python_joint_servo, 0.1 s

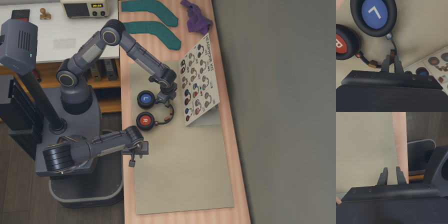R joints 28 10 38 118 -30 62 -60, 361 -221 143, 0 0 -100, -100 8 0, 23. L joints -12 46 7 85 -28 59 -7, 522 85 67, 0 -1 -100, 65 76 -1, 12. Torso joints 459. Base. Camera 441 -787 1706, 4 44 -90, 100 -8 1
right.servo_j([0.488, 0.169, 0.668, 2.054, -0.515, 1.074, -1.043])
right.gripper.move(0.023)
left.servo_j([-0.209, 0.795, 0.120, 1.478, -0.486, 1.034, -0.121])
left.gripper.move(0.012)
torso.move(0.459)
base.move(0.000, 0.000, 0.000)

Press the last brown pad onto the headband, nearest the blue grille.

left.servo_j([-0.211, 0.808, 0.110, 1.477, -0.485, 1.020, -0.097])
left.gripper.move(0.007)
